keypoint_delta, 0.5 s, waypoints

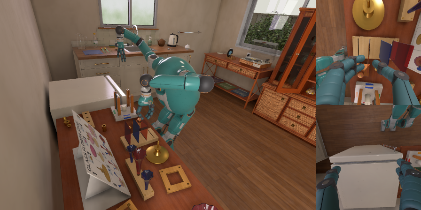R -310 408 1495, 0 100 0, 51 0 -86, 126, tips 0 -75 146, 12 74 147, -12 74 147. L -35 560 799, 0 100 1, -86 0 -51, 17, tips 0 18 145, 12 -16 146, -12 -16 147. Base. Camera 737, 4 51 86, 100 -8 0

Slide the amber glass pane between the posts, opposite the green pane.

R500500500500500500500500500i500500500m500500500 L499538501495500496503501501t500500500i500499500m500500500 B500500500
